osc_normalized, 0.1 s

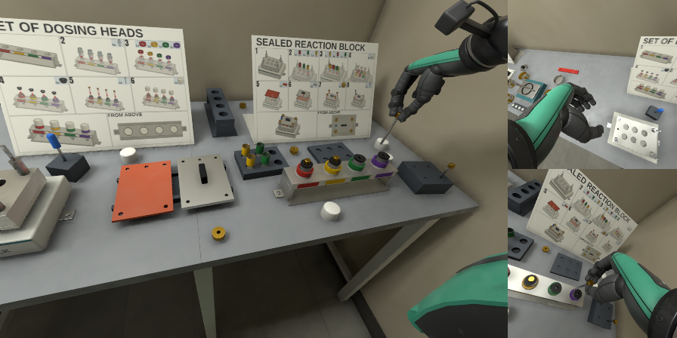R 416 -509 208, 1 0 -100, 93 -36 1, 5, tips 15 37 124, 24 56 125, 7 59 125, -10 43 56, -22 41 51. L 616 381 336, -5 -36 -93, -84 -48 23, 44, tips 15 -17 124, 21 -76 125, 4 -76 125, -12 -76 122, -28 -78 110. Base. Head -26 30. Camera 182 -39 392, 64 -38 -67, -43 -90 10

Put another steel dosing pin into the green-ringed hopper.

[0.011, 0.046, -0.005, -0.001, -0.001, 0.053, 1.00, 0.000, 0.000, 0.000, 0.000, 0.000, 0.000, 0.000, 0.000, 0.000, 0.000, 0.000, 0.000, 0.000, 0.000, 0.000, 0.000, 0.000, 0.000, 0.000, 0.000, 0.000, 0.09, 0.000, 0.000, 0.000, 0.000, 0.000, 0.000, 0.000, 0.000, 0.000, 0.000, 0.000, 0.000, 0.000, 0.000, 0.000, 0.000, 0.000, 0.000, 0.000, 0.000]
